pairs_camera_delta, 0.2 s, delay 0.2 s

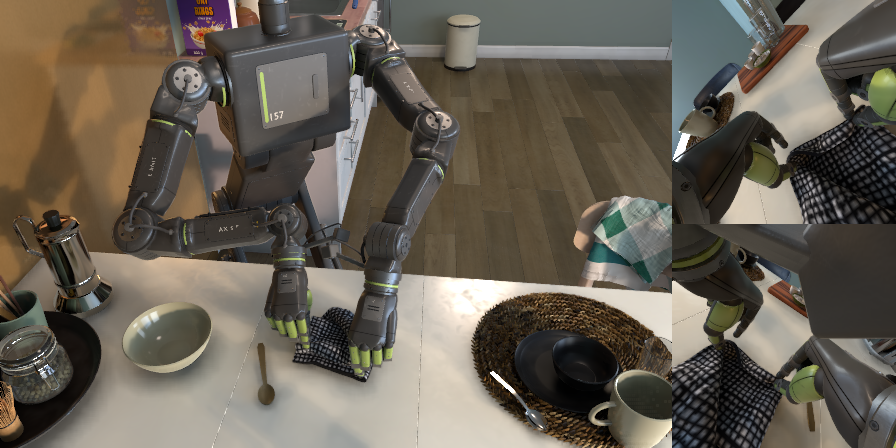R -56 216 1021, 16 90 40, -12 43 -90, 0, tips 15 38 124, 17 52 126, 6 45 62, -10 43 56, -22 42 51. L 50 247 990, 3 83 56, 30 -54 79, 13, tips 15 -27 124, 15 -67 125, 6 -44 71, -10 -40 65, -21 -39 59. Camera 814, -4 -82 -58

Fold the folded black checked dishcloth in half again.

R: position x=+0 y=+0 z=+0 thumb thumb_x=+6 thumb_y=+37 thumb_z=-20 index index_x=+8 index_y=-38 index_z=-23 middle middle_x=+0 middle_y=-1 middle_z=+0 ring ring_x=+0 ring_y=+0 ring_z=+0 little little_x=+1 little_y=-1 little_z=+0 | L: position x=-2 y=-4 z=-29 rotation rx=-3.6 ry=-2.2 rz=-0.3 grip=+1 thumb thumb_x=+0 thumb_y=+1 thumb_z=+0 index index_x=+0 index_y=+0 index_z=+0 middle middle_x=+0 middle_y=+0 middle_z=+3 ring ring_x=+0 ring_y=+0 ring_z=+0 little little_x=+0 little_y=+0 little_z=+0
